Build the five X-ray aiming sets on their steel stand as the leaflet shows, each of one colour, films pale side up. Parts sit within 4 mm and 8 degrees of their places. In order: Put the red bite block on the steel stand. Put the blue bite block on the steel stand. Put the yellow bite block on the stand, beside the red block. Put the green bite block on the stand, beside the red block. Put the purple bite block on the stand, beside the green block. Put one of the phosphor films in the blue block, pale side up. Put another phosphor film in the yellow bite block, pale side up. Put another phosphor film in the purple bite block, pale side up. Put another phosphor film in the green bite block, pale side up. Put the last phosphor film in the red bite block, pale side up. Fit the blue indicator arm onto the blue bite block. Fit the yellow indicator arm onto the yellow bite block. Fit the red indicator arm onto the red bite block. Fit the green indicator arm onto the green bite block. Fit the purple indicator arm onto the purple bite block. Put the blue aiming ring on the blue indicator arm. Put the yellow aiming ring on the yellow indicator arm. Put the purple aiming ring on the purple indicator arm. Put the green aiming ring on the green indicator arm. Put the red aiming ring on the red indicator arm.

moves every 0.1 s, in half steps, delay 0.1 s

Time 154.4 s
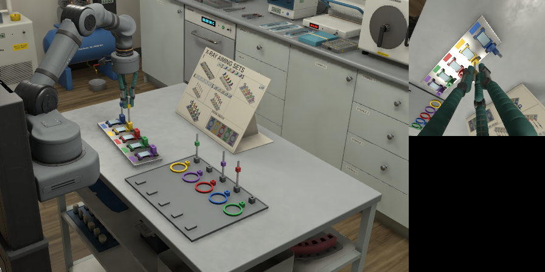C528 R431707707500600500450500587016e404614658

R500510500
R500510500
R500510500
R502508500
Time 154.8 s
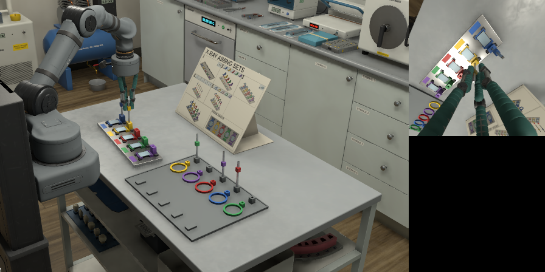C528 R431710707500600500450500587016e404615658

R502506500
hold
hold
R500500500500500500500
hold
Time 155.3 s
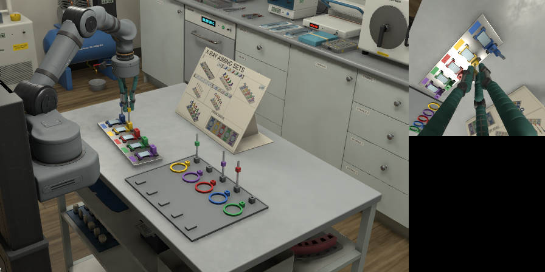C528 R431711707500600500450499587016e404615659

hold
hold
R500500500500500500512
hold
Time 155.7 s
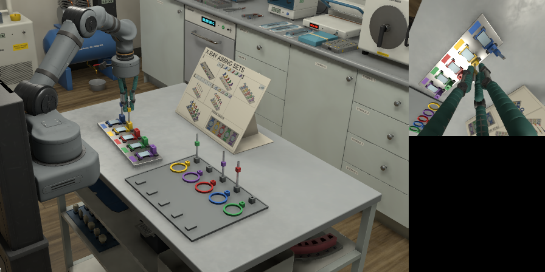C528 R431711707500600500450499587016e404615659

hold
hold
R500490500
R500462500
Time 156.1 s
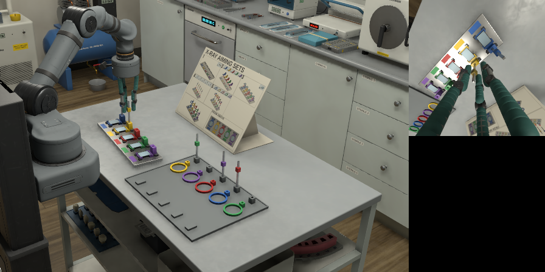C528 R431710707499600500450499587028e404615659

R511434492500500498500
R533418466498498498500
R559426438
R587454413500498502500
